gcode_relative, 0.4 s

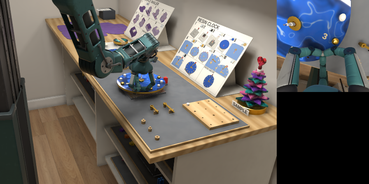R 355 311 888, 0 1 -100, 15 -99 -1, 7, tips 0 -12 135, 10 6 135, -10 6 135. Base. Camera 117 -837 1467, 18 88 -45, 98 -18 4

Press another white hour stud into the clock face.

G91 G1 X-0.9 Y-3.2 Z10.0 A0.0 B0.0 C0.0 S0.0
M100 (base) 0.1 0.0 0.0
